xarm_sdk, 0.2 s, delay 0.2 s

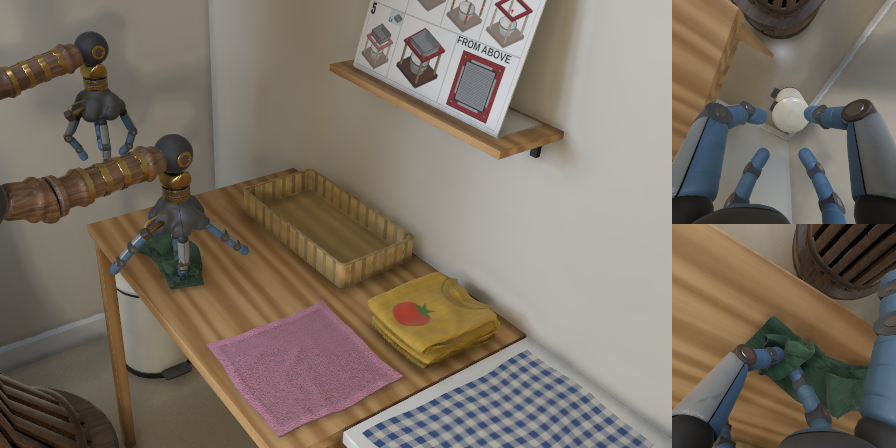R 476 -98 22, 0 0 -100, 18 98 0, 9, tips 0 -14 179, 146 0 158, 0 15 178, -146 0 157. L 439 378 104, 0 0 -100, -99 13 0, 77, tips 0 52 178, 46 0 177, 0 -45 177, -46 0 178. Base. Camera 44 -1465 998, 45 73 -52, 87 -50 5
right.set_servo_cartesian([476.4, -97.7, 21.8, -179.9, 0.2, 169.6])
right.set_gripper_position(39)
right.move_thumb(0.0, -13.8, 178.8)
right.move_index(145.6, -0.2, 157.6)
right.move_middle(0.5, 14.8, 178.5)
right.move_ring(-146.2, 0.0, 157.4)
left.set_servo_cartesian([438.5, 378.4, 103.9, -179.8, -0.2, -97.6])
left.set_gripper_position(337)
left.move_thumb(0.0, 51.6, 177.8)
left.move_index(46.1, 0.0, 177.4)
left.move_middle(0.3, -45.4, 177.3)
left.move_ring(-46.0, 0.0, 177.8)
base.move(0.0, 0.0, 0.0)

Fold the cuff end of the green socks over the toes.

right.set_servo_cartesian([475.7, -96.0, 19.4, -180.2, 0.0, 169.6])
right.set_gripper_position(15)
right.move_thumb(0.0, -14.5, 179.4)
right.move_index(145.9, -0.2, 157.3)
right.move_middle(0.4, 7.9, 179.1)
right.move_ring(-145.5, 0.0, 158.0)
left.set_servo_cartesian([438.7, 378.6, 103.8, -179.8, -0.2, -97.6])
left.set_gripper_position(379)
left.move_thumb(0.0, 53.6, 178.4)
left.move_index(53.1, 0.0, 178.7)
left.move_middle(0.3, -53.2, 178.6)
left.move_ring(-53.5, 0.0, 178.8)
